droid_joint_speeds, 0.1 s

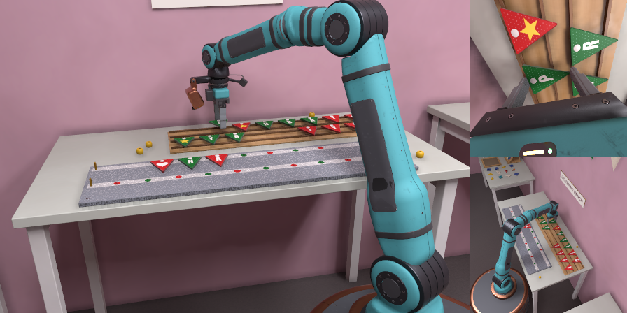R joints -15 16 91 0 73 -66, 786 189 51, 0 0 -100, -99 17 0, 82. Camera -554 694 499, 86 -36 -38, -39 -92 -3

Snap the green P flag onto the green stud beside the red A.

[-0.11, -0.34, 0.44, 0.00, -0.09, 0.16, 0.35]
